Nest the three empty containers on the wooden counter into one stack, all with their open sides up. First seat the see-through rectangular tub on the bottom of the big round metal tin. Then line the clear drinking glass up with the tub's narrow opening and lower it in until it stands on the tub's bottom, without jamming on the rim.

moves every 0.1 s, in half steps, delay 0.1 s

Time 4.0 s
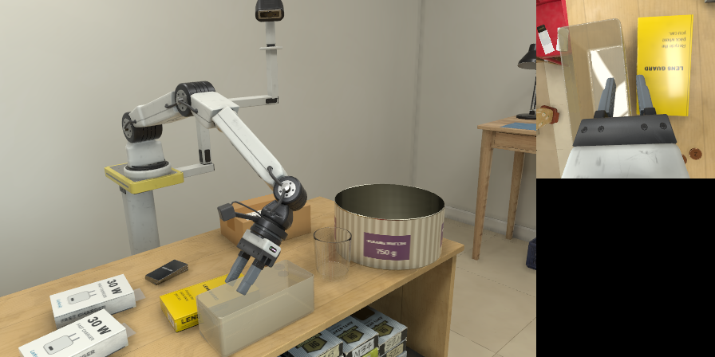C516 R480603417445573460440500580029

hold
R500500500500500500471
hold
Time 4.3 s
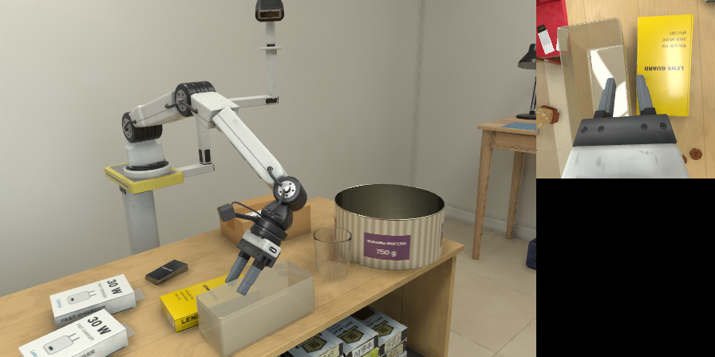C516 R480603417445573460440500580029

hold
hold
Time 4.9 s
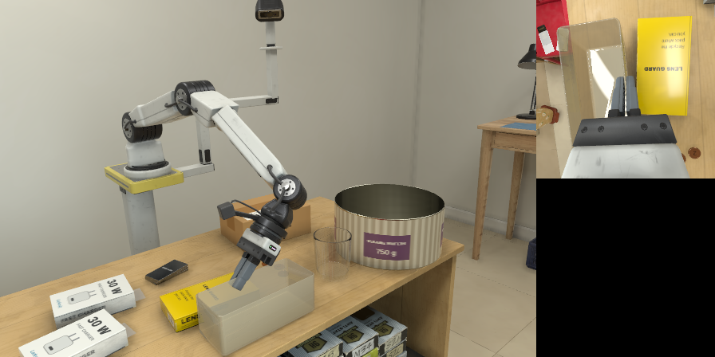C516 R480602417445573460440500580002

R502432501500498500500
R513414507500488500500
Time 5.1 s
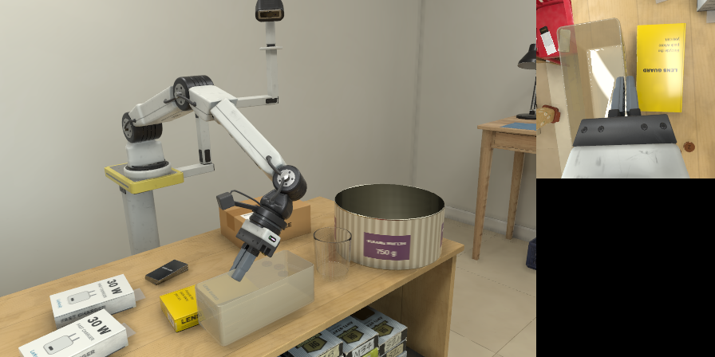C516 R480596417445573459440500580002

R524410515500476500500
R540424525500466500500
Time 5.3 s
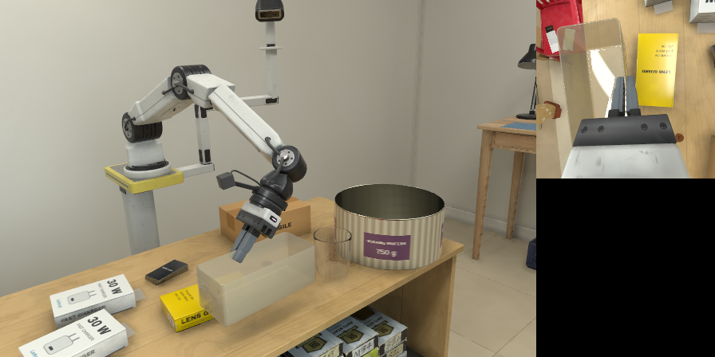C516 R482587418448573456436500576002

R550444532500464500500
R557456537500462500500
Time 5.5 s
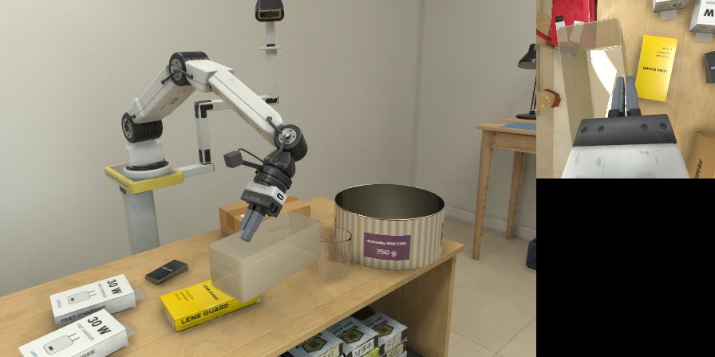C516 R487579421454573450426500567002

R559458538500462500500
R562464541500462500500
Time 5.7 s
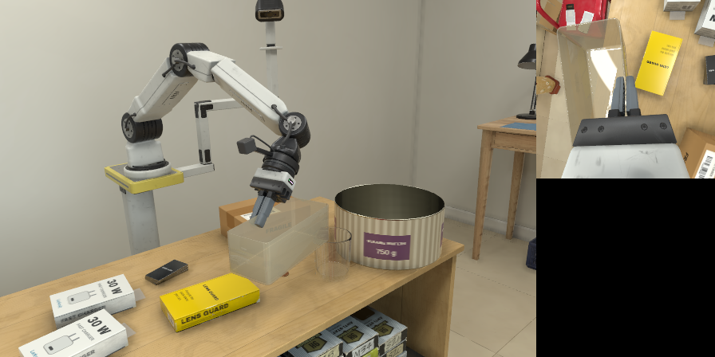C516 R493575424462573444417500556002

R566470542500462500500
R566476542500462500500
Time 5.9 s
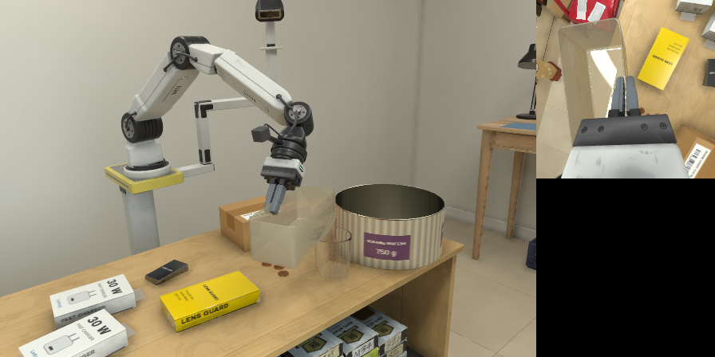C516 R500571429470573439410499544002

R567480545501462498500
R568484547501462498500
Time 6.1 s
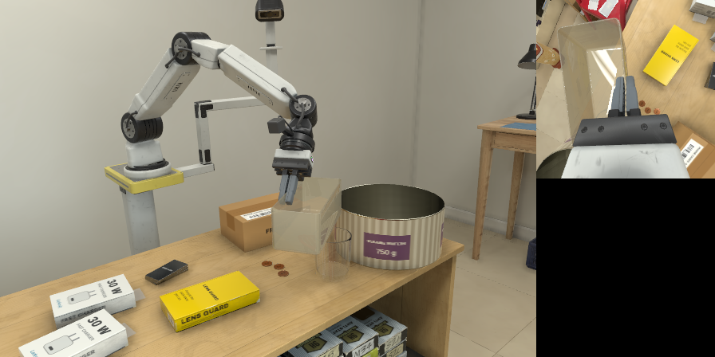C516 R507569433478573436405499531002

R568488547500462500500
R568492547500462500500
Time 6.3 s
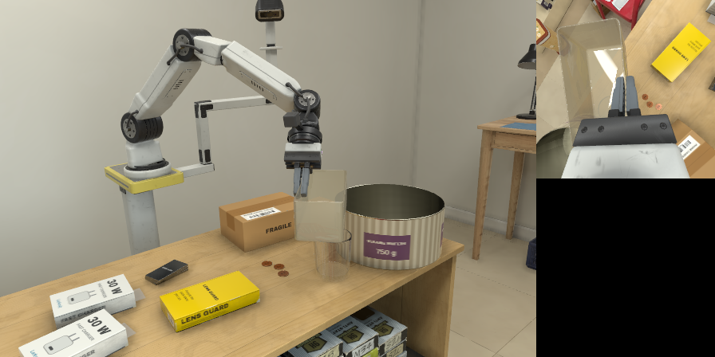C516 R514567438488574433402500517002

R570494548500462500500
R570496548501462498500
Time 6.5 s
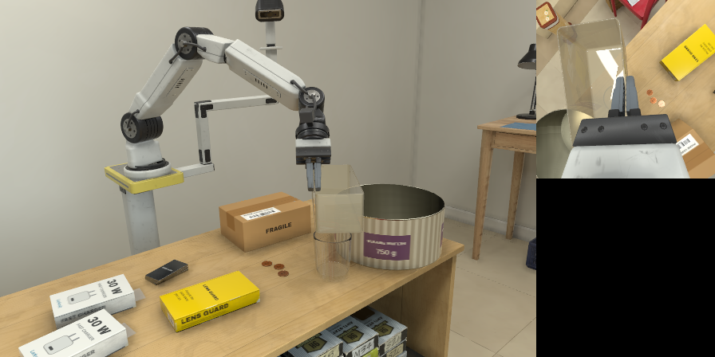C516 R521566443497573432400499503002

R570498548501462498500
R568498549500462500500
